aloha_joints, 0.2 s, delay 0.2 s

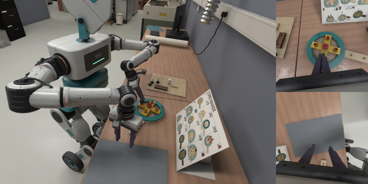R joints 112 48 -113 96 -76 83 135, 484 -262 140, 0 0 -100, -100 1 0, 60. L joints 91 29 -98 130 -116 98 -56, 397 120 87, 41 17 -90, 38 -92 0, 3. Torso joints 241. Base. Camera 690 -639 730, -32 74 -59, 89 45 8
[1.582, 0.498, -1.718, 2.264, -2.031, 1.711, -0.982, 0.02, 1.959, 0.833, -1.968, 1.681, -1.322, 1.443, 2.361, 0.47, 0.241, 0.000, 0.000, 0.000]

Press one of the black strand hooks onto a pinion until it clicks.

[1.584, 0.557, -1.749, 2.309, -2.090, 1.632, -1.125, 0.00, 1.959, 0.833, -1.968, 1.681, -1.322, 1.443, 2.361, 0.47, 0.241, 0.000, 0.000, 0.000]
